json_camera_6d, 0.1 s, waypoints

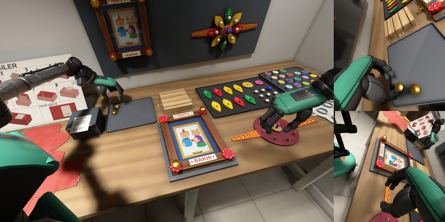R 338 54 438, 7 74 67, -99 -1 12, 35, tips 15 22 124, 24 72 125, 7 72 125, -10 40 66, -21 39 60. L -262 -61 720, 8 73 67, -89 36 -29, 32, tips 16 -23 125, 24 -70 126, 7 -70 126, -9 -40 66, -21 -39 59. Base. Head 30 35. Camera 481, -7 -74 -67
{"right": {"position": [0.338, 0.054, 0.438], "rotation": [-0.102, 0.674, -0.732, -0.992, -0.015, 0.125], "gripper": 0.035, "thumb": [0.015, 0.022, 0.124], "index": [0.024, 0.072, 0.125], "middle": [0.007, 0.072, 0.125], "ring": [-0.010, 0.040, 0.066], "little": [-0.021, 0.039, 0.060]}, "left": {"position": [-0.262, -0.061, 0.720], "rotation": [0.453, 0.575, -0.681, -0.888, 0.359, -0.287], "gripper": 0.032, "thumb": [0.016, -0.023, 0.125], "index": [0.024, -0.070, 0.126], "middle": [0.007, -0.070, 0.126], "ring": [-0.009, -0.040, 0.066], "little": [-0.021, -0.039, 0.059]}, "base": [0.000, 0.000, 0.000], "head": [0.522, 0.609]}

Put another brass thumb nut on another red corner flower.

{"right": {"position": [0.338, 0.055, 0.438], "rotation": [-0.102, 0.674, -0.732, -0.992, -0.015, 0.125], "gripper": 0.035, "thumb": [0.015, 0.021, 0.124], "index": [0.024, 0.072, 0.125], "middle": [0.006, 0.071, 0.125], "ring": [-0.010, 0.040, 0.066], "little": [-0.021, 0.039, 0.060]}, "left": {"position": [-0.261, -0.054, 0.727], "rotation": [0.467, 0.569, -0.677, -0.881, 0.365, -0.301], "gripper": 0.032, "thumb": [0.016, -0.022, 0.125], "index": [0.024, -0.070, 0.126], "middle": [0.007, -0.070, 0.126], "ring": [-0.010, -0.040, 0.066], "little": [-0.021, -0.039, 0.059]}, "base": [0.000, 0.000, 0.000], "head": [0.522, 0.608]}
